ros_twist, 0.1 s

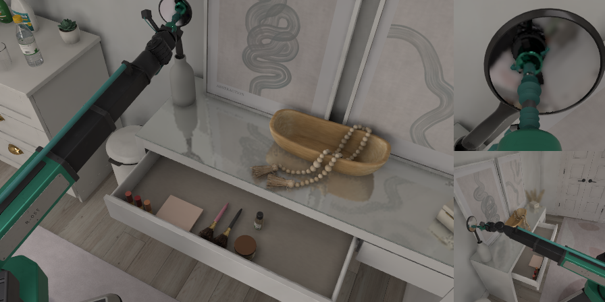R 727 -669 514, 88 -47 0, -28 -53 80, 0. Camera -513 -461 1261, 63 -20 -75, -30 -95 0

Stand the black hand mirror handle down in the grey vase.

twist: {linear: {x: -0.001, y: 0.000, z: -0.056}, angular: {x: 0.00, y: 0.00, z: 0.00}}
gripper: {position: 0.000}
